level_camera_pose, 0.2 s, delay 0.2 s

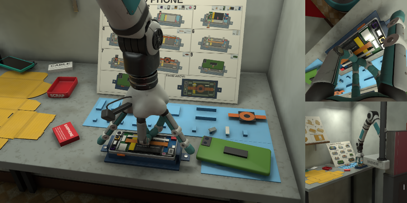R -27 454 503, 2 100 -4, 20 4 98, 2, tips 0 -8 132, 107 -35 135, 6 7 133, -7 7 133, -102 -33 138. Base. Camera 485, -2 57 82, 100 4 0
R493613376502600496520504598002t500500500i500500500m500500500r500500500l500500500 B500500500

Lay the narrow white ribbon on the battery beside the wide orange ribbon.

R493614376502600496520503598005t500497500i503499498m501503499r500502499l496499497
